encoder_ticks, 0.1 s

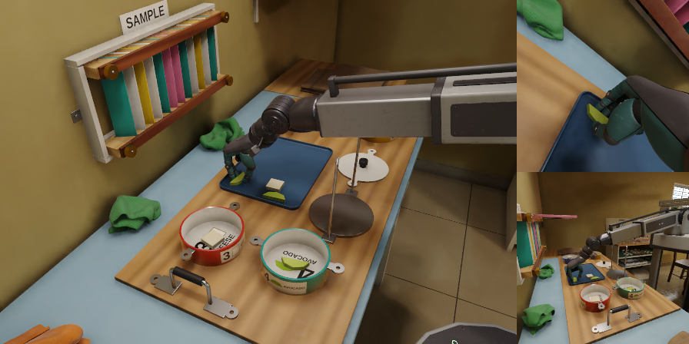R joints 22 76 191 -6 -39 9, 756 -288 31, 0 0 -100, 88 -48 0, 17, tips 15 31 122, 24 63 123, 7 63 123, -8 29 70, -17 31 61. Torso joints 694. Base. Camera 629 539 640, 8 -81 -58, -100 -8 -2
2302,2912,191,1981,1601,2154,17,15,31,122,24,63,123,7,63,123,-8,29,70,-17,31,61,694,0,0,2048

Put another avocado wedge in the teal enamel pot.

2300,2924,187,1977,1589,2161,2,16,39,120,23,59,122,6,60,121,-8,29,67,-16,31,60,694,0,0,2048
